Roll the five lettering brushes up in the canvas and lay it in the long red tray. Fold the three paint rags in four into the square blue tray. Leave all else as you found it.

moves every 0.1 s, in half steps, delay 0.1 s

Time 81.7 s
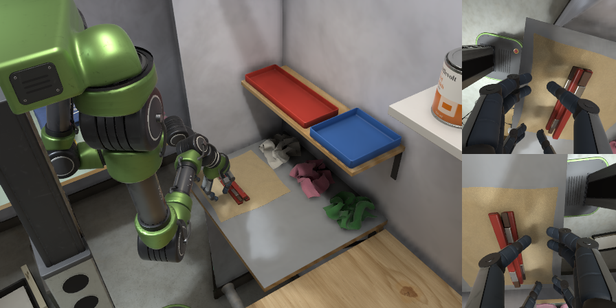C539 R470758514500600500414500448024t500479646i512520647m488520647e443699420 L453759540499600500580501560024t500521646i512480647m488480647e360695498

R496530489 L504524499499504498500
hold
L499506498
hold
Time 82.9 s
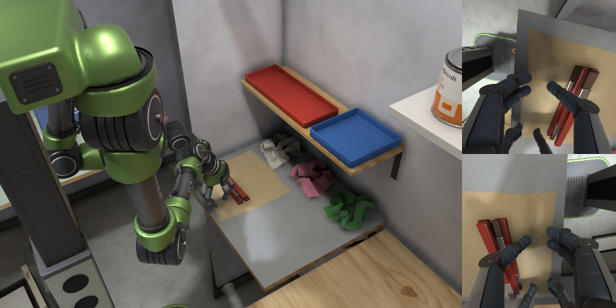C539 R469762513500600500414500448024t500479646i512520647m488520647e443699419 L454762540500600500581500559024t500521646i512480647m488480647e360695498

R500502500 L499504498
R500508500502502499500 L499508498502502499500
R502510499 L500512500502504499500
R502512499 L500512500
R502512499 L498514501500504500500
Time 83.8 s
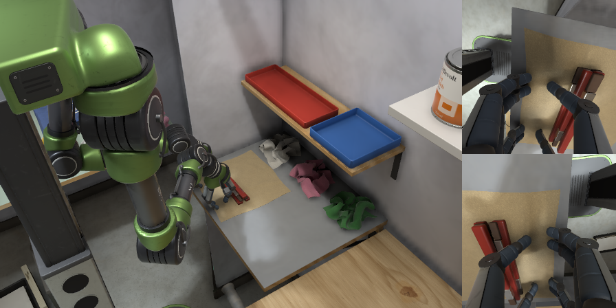C539 R470765514500600500414500449024t500479646i512520647m488520647e443699419 L454765540500600500583500556024t500521646i512480647m488480647e361695498

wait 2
R499500498
R499502498 L499500498
R499504498 L499502498
R499504498 L499504498
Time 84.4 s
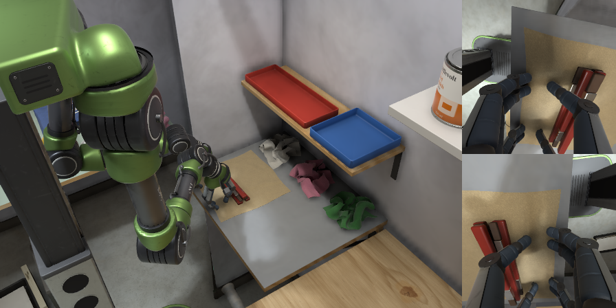C539 R470765514500600500414500449024t500479646i512520647m488520647e443699419 L454765540500600500583500556024t500521646i512480647m488480647e361695498

R499504498 L499506498
R499504498
hold
R499504498
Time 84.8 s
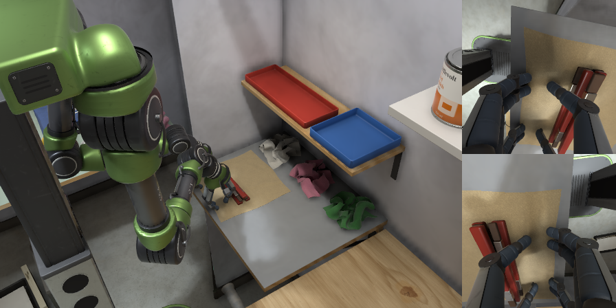C539 R470766514500600500414500449024t500479645i512520647m488520647e443699419 L454766540500600500583499556024t500521646i512480646m488480646e361695498

hold
Ri500501500m500501500 Li500499500m500499500
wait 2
Rt500505500i500495500m500495500 Lt500495500i500504500m500504500
hold
Rt500505500m500495500 L497504499t500495500i500504500m500504500
Rt500505500i500495500m500495500 Lt500495500i500504500m500504500
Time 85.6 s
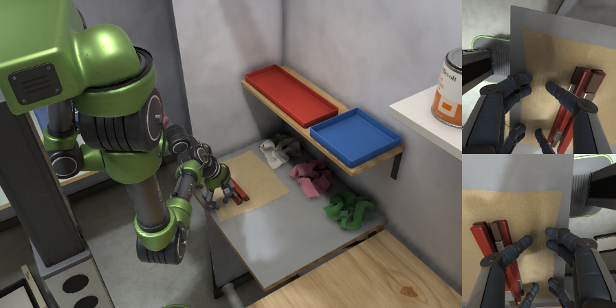C539 R470766514500600501414500449017t500483645i512516646m488516647e443699419 L454766540501600500583499556017t500517645i512483646m488483646e361695498

Rt500505500i500495500m500495500 Lt500495500i500504500m500504500
Rt500505500m500495500 Lt500495500i500504500m500504500
Rt500505500i500495500m500495500 Lt500495500i500504500m500504500
Rt500505500i500495500m500495500 Lt500495500i500504500m500504500
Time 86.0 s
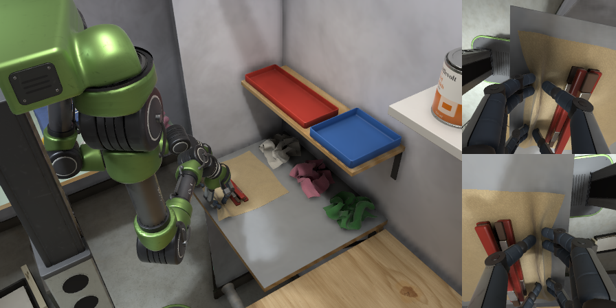C539 R470766514500600501414500449006t500488645i512511646m488511647e443699419 L454766540501600500583499556008t500512645i512487646m488487646e361695498

Rt500505500m500495500 Lt500495500i500504500m500504500
Rt500505500i500495500m500495500 Lt500495500i500504500m500504500
R499506496t500505500i500495500m500495500 Lt500496500i500504500m500504500
Rt500505500i500495500m500495500 Lt500496500i500504500m500504500
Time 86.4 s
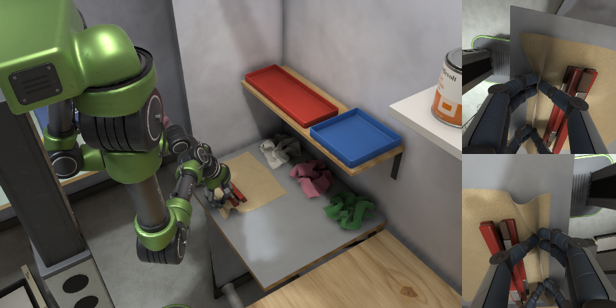C539 R470766514500600501414501449000t500493646i512506647m488506647e443699419 L454766540501600500583499556000t500506645i512492646m488492646e361695498

R499504496t500501500i500494500m500494500 Lt500497500i500504500m500504500
Rt500506498i500496498m500495498 L497506499t500500499i500505500m500505500
Rt500513494i500490495m500490495 Li500506500m500506500
Rt500519490i500486493m500486493 L497506499t500499499i500506499m500506499
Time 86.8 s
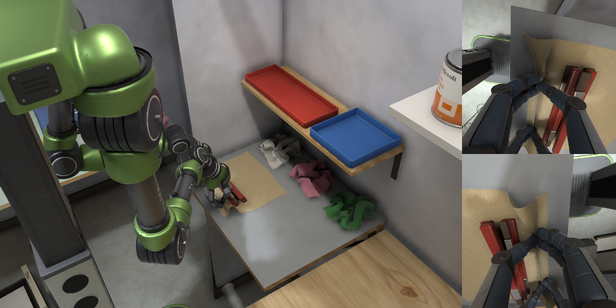C539 R470765514500600501414501449000t500493647i512505648m488505648e443699419 L454765540501600500583499556000t500507646i512494647m488494647e361695498

R499504498t500520490i500485493m500485493 L500504500t500495498i500503498m500503498
Rt500519490 Lt500488495i500507496m500507496
Rm500485493 Lt500482492i500511494m500511494
R499506496 Lt500482491i500513494m500513494
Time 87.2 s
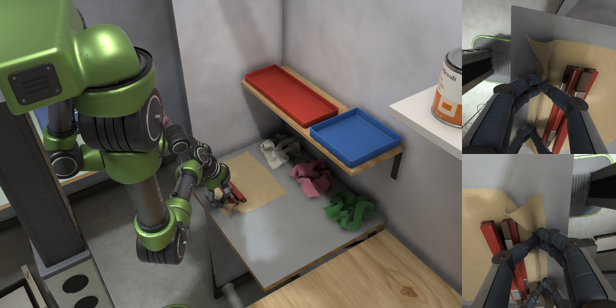C539 R470766514500600501414500449000t500494646i512505647m488505647e443699419 L454766540501600500583499556000t500507646i512495647m488495647e361695498

hold
R499504496
hold
L497504499
hold
R501506496
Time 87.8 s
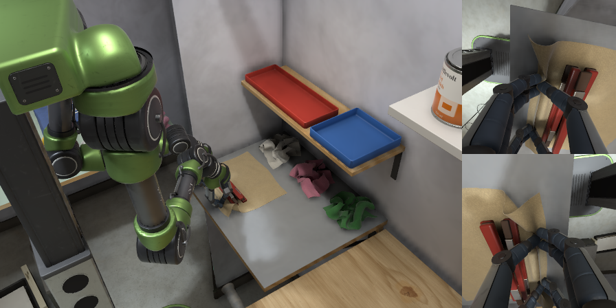C539 R470766514500600501414500449000t500494646i512505647m488505647e443699419 L454766540501600500583499556000t500507645i512495647m488496646e361695498

hold
Lm500512494
R499504496
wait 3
R501500496 L498500501
R501496497 L498496501501500502500
R504488499 L499490503
R506482500498500501500 L501482502499500503500
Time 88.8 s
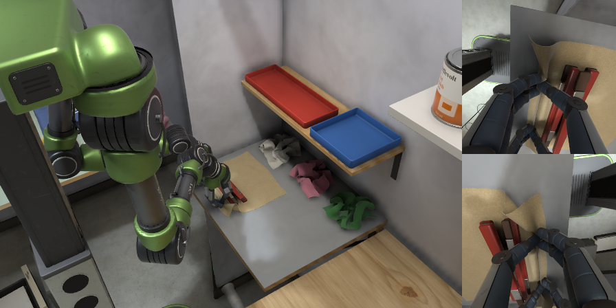C539 R470765514500600501414500449000t500494646i512505647m488505647e443699420 L454765540500600500583500556000t500506645i512495647m488496646e361696498

R506478500496498501500 L503478503499500503500
R509478501495498504500 L506476504498500505500
R511480502496498506500 L509478507496500508500
R515482505494500508500 L512480509495502510500
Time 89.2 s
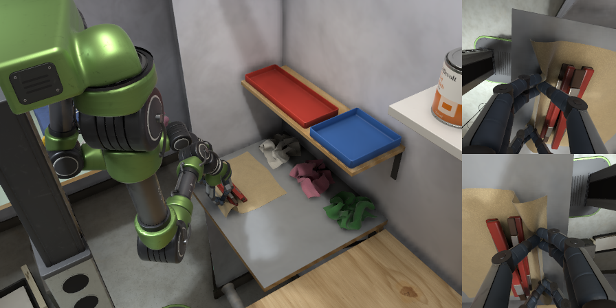C539 R471762514499600499414498448000t500494646i512505647m488505647e444699421 L455762541498600499583502556000t500506645i512495647m488496646e363696499

R517482507493500509500 L514482510493500511500
R517484507491500512500 L517484511494500513500
R519486506492500513500 L517486511494500513500
R520488508492500513500 L519488512492500513500
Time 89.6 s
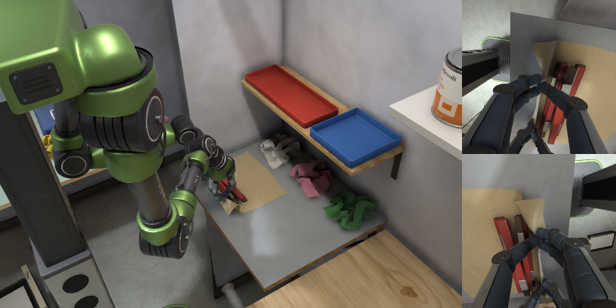C539 R473760516493600495415492448000t500494646i512505647m488505647e445699425 L458760542492600496583509555000t500506645i512495647m488496646e369698501

R520492508490500514500 L519490512493500515500
R520492510490500514500 L519492512491500516500
R520494510490500514500 L519494512493500515500
R520494510492500513500 L517494513492500513500
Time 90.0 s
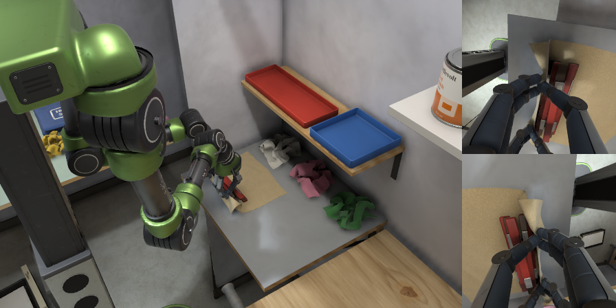C539 R476758518485598490416483449000t500494646i512505647m488505647e448698431 L461759544484598491582518555000t500506645i512495647m488496646e377699504

R517496507494500513500 L514494510494500513500
R514496504495502510500 L512494509495500510500
R508498499
hold
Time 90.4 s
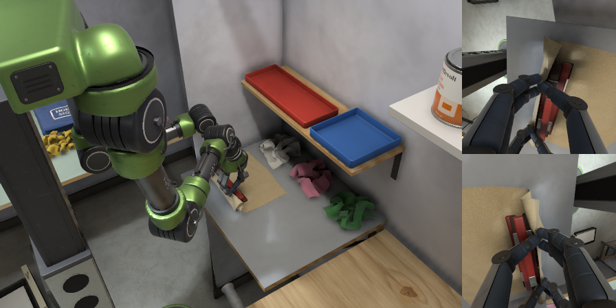C539 R479758519479597487417475450000t500494646i512505647m488505647e450697435 L463758546478597487580525554000t500506645i512495647m488496646e383699507

R501498497498500501500
hold
hold
hold
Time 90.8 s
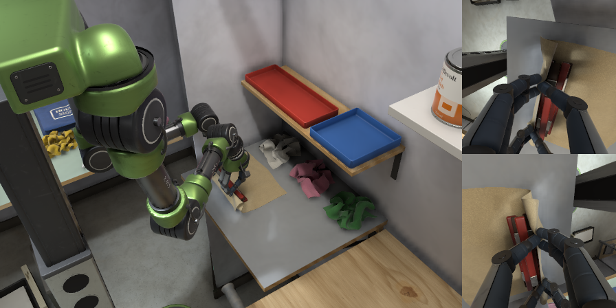C539 R479757519478597486417474450000t500494646i512505647m488505647e450696436 L463758546477596487580526554000t500506645i512495647m488496646e383700507

hold
hold
R501500497503500497500 L500498500501500497500
R501500497504500492500 L501498502504500492500
R504500499507500489500 L503498503507500489500
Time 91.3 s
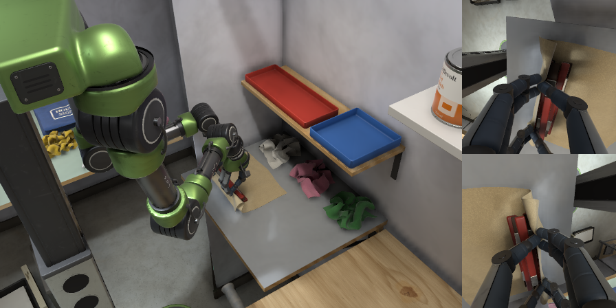C539 R479758520479597487417475450000t500494646i512505647m488505647e450697436 L464758546478597487580525554000t500506645i512495647m488496646e383699507

R504498501508500487500 L503498503510500486500
R504498501509500484500 L505498502509500484500
R506498500509500484500 L505498502509500484500
R504500501509500484500 L506498504509500484500
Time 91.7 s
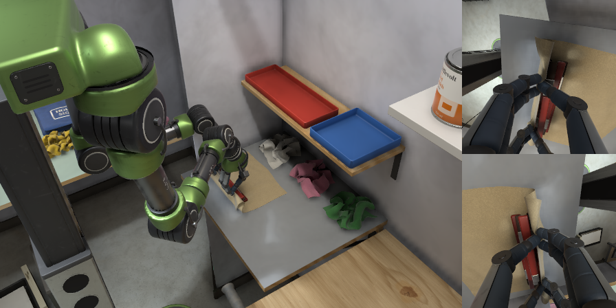C539 R480758520487599492415484449000t500494646i512505647m488505647e448697433 L465758546486599492582516555000t500506645i512495647m488496646e379699505

R505500502509500484500 L505498502509500484500
R504500501508500487500 L505498502508500487500
R504500501507500489500 L503498501507500489500
hold
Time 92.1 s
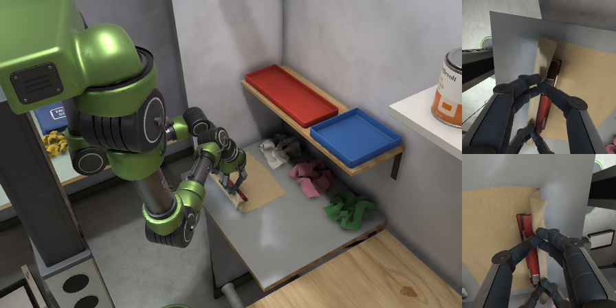C539 R481758521494600496415493449000t500494646i512505647m488505647e447698430 L466758547494600496583507555000t500506645i512495647m488496646e376699504

hold
L500498500501500497500
hold
hold
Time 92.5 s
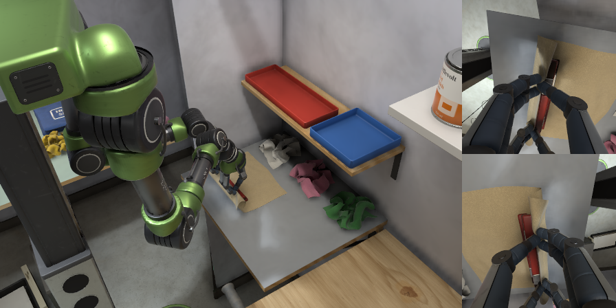C539 R482758521496600497414495448000t500494646i512505647m488505647e447698430 L466758547495600497583506555000t500506645i512495647m488496646e375699503

hold
R499498496
Rt500514493i500490495m500489495 Lt500488494i500508496m500508496
Rt500495498i500508499m500507499 Lt500506499i500491500m500491500
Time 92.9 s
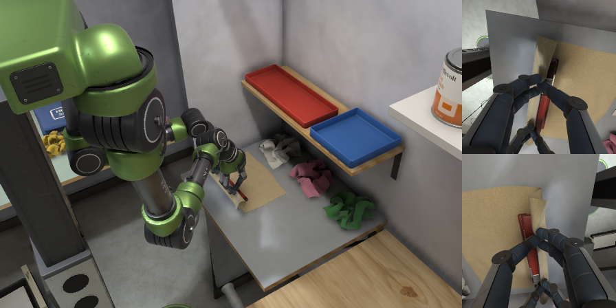C539 R482758521496600497414495448000t500494646i512505647m488505647e447698430 L466758547495600497583505555000t500506645i512495647m488495646e375699503

Rt500474500i500527500m500526500 Lt500524501i500476501m500472501
Rt500468500i500532500m500532500 Lt500531501i500471501m500467501
Rt500472500i500527500m500528500 Lt500527500i500473500m500474500
Rt500482499m500515499 Lt500517499i500484499
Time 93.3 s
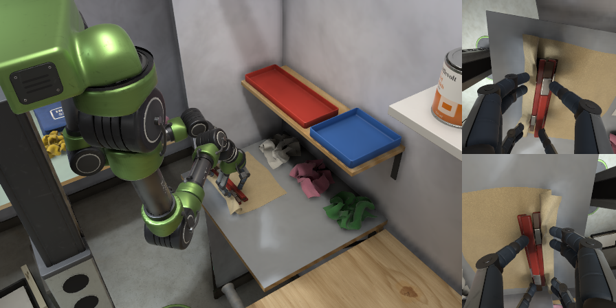C539 R482758521496600497414495448050t500466646i512533647m488533647e447698430 L466757547495600497583505555049t500534646i512469647m488466647e375699503

Rt500493499 Lt500507499
Rt500499500 Lt500502500
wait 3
R499498498502500499500t500499500i500501500m500501500 Lt500501500i500499500m500499500
R499500496504500492500t500491500i500509500m500509500 L496502499504498494500t500509500i500491500m500491500
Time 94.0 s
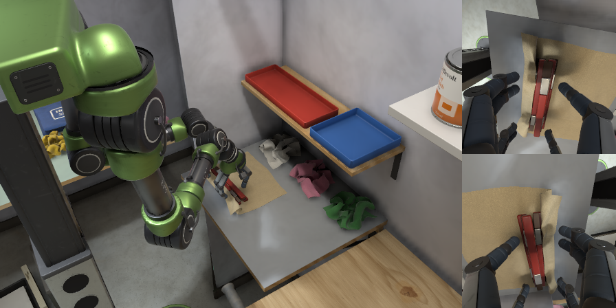C539 R482758521496600497414495448062t500460645i512539647m488539647e447698430 L466758547495600497583505555062t500541645i512461647m488461647e375699503

R499504492508500487500t500490500i500510500m500510500 L494504500508498487500i500490500m500490500
R499508490509500484500 L491508499509498484500t500507500
R499512490510500486500i500503500 L491512499508500487500
R497516492 L493516498506500492500
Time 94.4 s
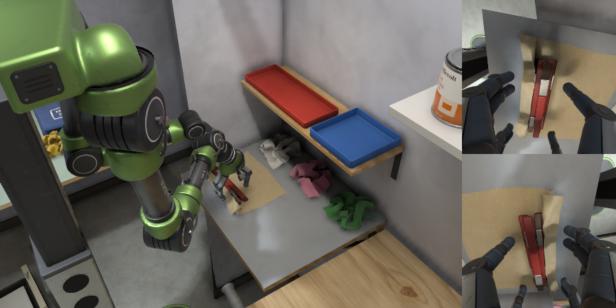C539 R482759520503600501414503448081t500450645i512549647m488548647e446699426 L465759548502600501583497556080t500549646i512452647m488452647e371698501

R499518496 L496518499
R499520496 L498520501501500497500
R499520498 L500518500
R499518498 L497518499
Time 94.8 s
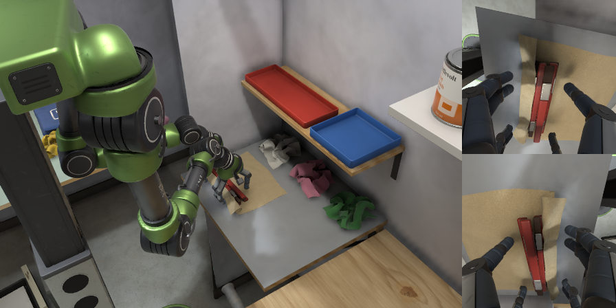C539 R482761520504600503414505448082t500450645i512549647m488549647e445699425 L465761548504600502583495556081t500549646i512451647m488451647e370698501

R497516497 L497516497
R497512497 L497512497
R497510499 L499510496
L499506498
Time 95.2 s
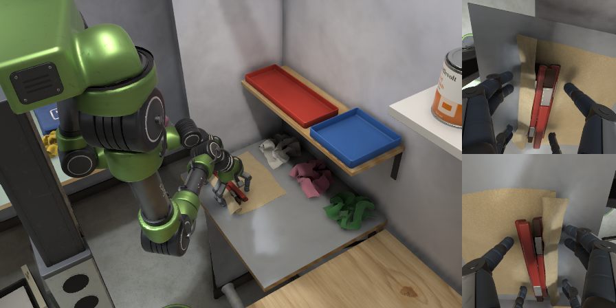C539 R482764520505600503414505448082t500450645i512549647m488549647e445699425 L465764548504600502583495556081t500549646i512451647m488451647e370698501

hold
hold
hold
hold
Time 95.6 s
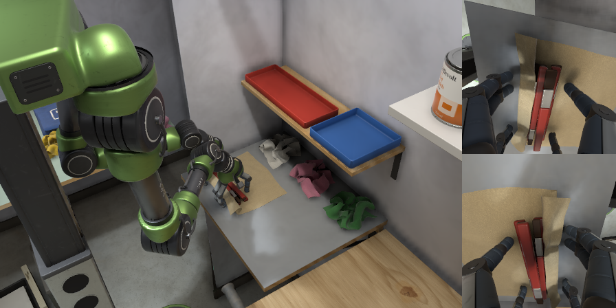C539 R482765520504600503414505448082t500450645i512549647m488549647e445699425 L465765548504600502583495556081t500549646i512451647m488451647e370698501

R499500498 L500498500
R502500499 L503498501
R507500502 L507500502
R510498503 L510500503502500499500
R510498505500502500500 L510500505
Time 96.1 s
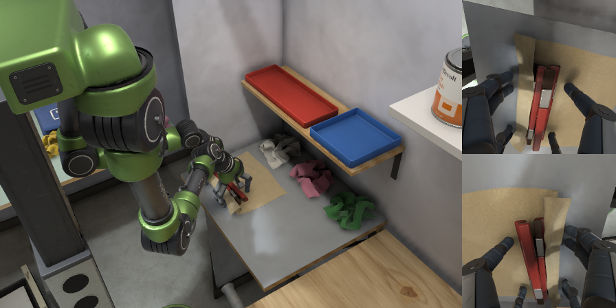C539 R483765520504600503415505448082t500450645i512549647m488549647e446699426 L466765548504600502583495556081t500549646i512451647m488451647e371698501

R510498505 L510498505
R510496503 L508496504
R510496503 L508496504
R510494503 L508494504
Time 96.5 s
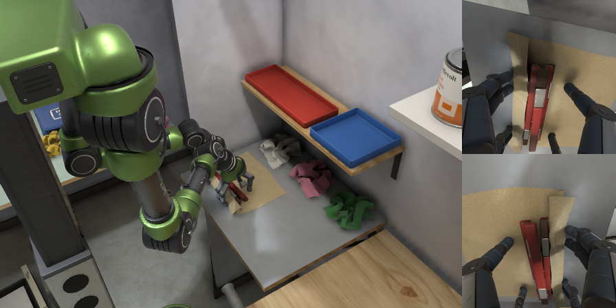C539 R484765521504600503414505449082t500450645i512549647m488549647e446698427 L467765549505600503583495556081t500549646i512451647m488451647e372698502

R510494505 L510494505
R510494503 L510494505
R508494504 L510492505
R508492504 L508492504
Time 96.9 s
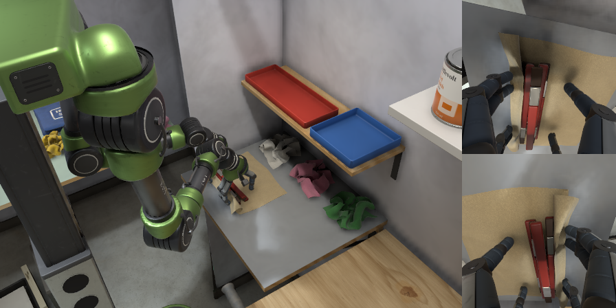C539 R486764522504600503414505449082t500450645i512549647m488549647e447698428 L469764550505600503583495556081t500549646i512451647m488451647e374699503

R506490504 L508490504
R507490502 L507490502
R505488502 L507488502
R505490502 L505488502
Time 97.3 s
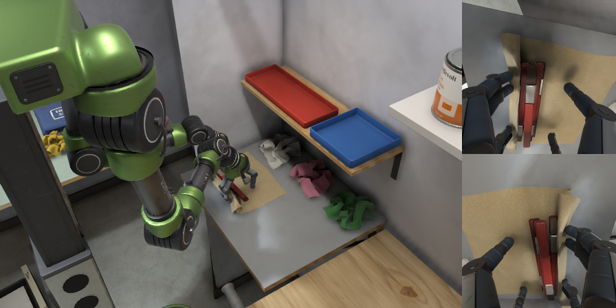C539 R487763523504600503414505449082t500450645i512549647m488549647e447698429 L470763551505600503583494556081t500549646i512451647m488451647e375699503

R505490502 L505490502
R504492501 L503492501
R504492501 L503492501
hold
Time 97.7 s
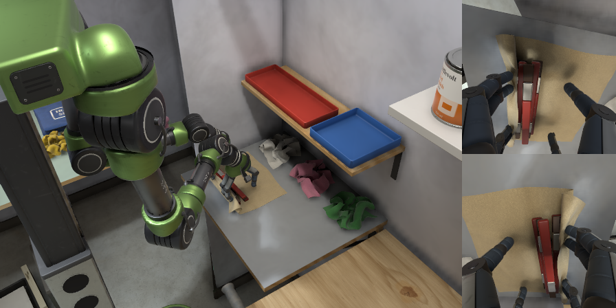C539 R488761523504600503414505449082t500450645i512549647m488549647e447698430 L471761552505600503583494556081t500549646i512451647m488451647e376699504

hold
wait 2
R500496500 L501498497
R502494499 L502496499
R503492501 L504494501
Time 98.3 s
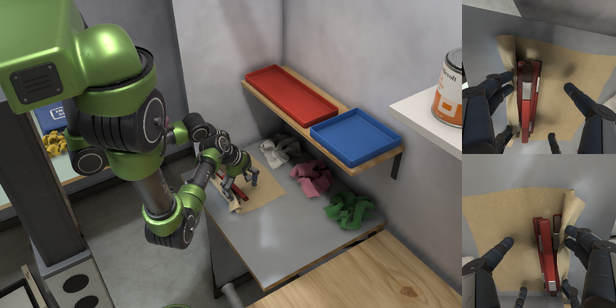C539 R489761523505600503414505449082t500450645i512549647m488549647e447698430 L472761552505600503583494556081t500549646i512451647m488451647e376699504

R505492502 L505492502
R506490504 L508490504
R508490504 L508488504
R508490504500498500500 L508488504500502500500
